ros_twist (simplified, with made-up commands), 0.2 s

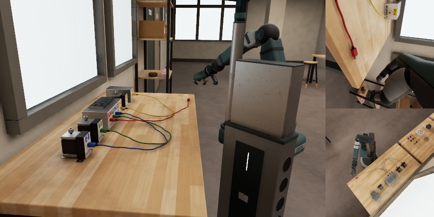R 186 606 115, 63 46 -63, -59 81 -1, 16, tips 15 25 125, 15 68 125, 6 44 75. Base. Camera -1031 -514 439, 60 74 -29, 78 -63 1

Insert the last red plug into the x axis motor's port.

twist: {linear: {x: -0.080, y: 0.042, z: -0.041}, angular: {x: -0.02, y: 0.03, z: 0.14}}
gripper: {position: 0.016}
thumb: {thumb_x: 0.000, thumb_y: 0.000, thumb_z: 0.000}
index: {index_x: 0.000, index_y: 0.000, index_z: 0.000}
middle: {middle_x: 0.000, middle_y: 0.000, middle_z: 0.000}
cmd_vel: {linear: {x: 0.000, y: 0.000}, angular: {z: 0.00}}
